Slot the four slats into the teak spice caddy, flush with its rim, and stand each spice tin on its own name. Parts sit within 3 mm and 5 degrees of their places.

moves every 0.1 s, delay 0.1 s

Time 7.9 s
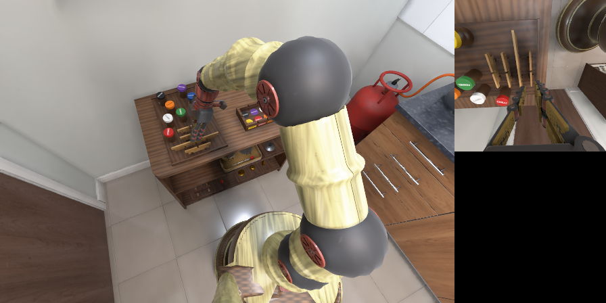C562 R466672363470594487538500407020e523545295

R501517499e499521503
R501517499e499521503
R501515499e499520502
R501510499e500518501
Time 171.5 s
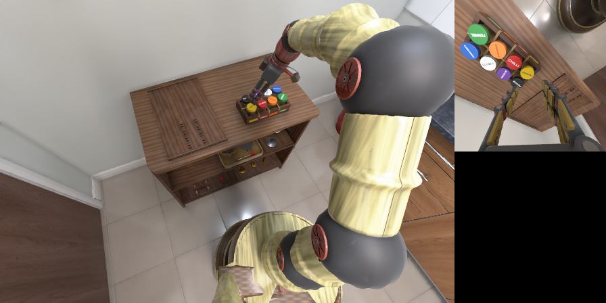C562 R529646397469594513462501408056e548539291

R502479491
R502490495
R501496498
hold
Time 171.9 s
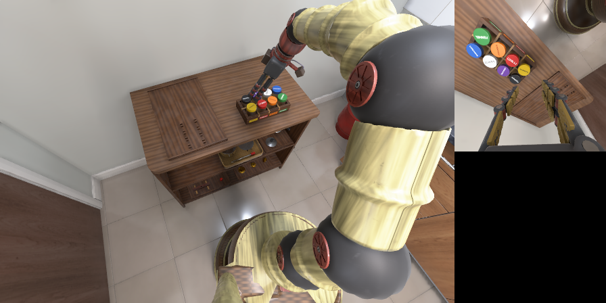C562 R529641395469594513462500408056e548537288

hold
R501498499
hold
R501498499
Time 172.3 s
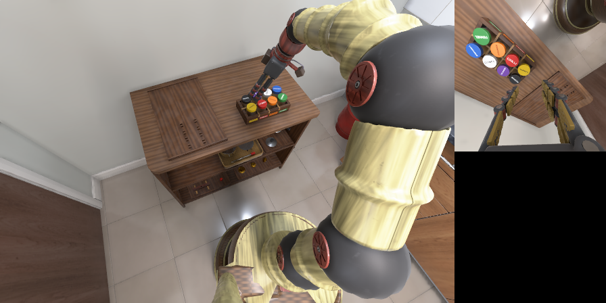C562 R529641395469594513462500408056e548537288

hold
hold
hold
hold
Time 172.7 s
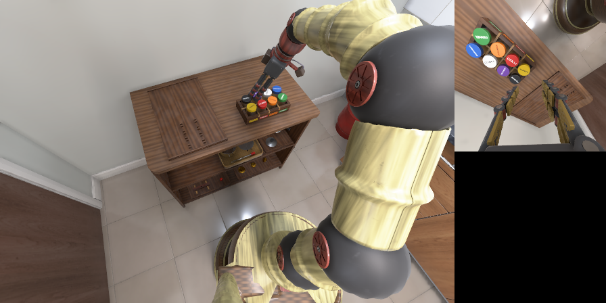C562 R529641395469594513462500408056e548537288

R501498499
done
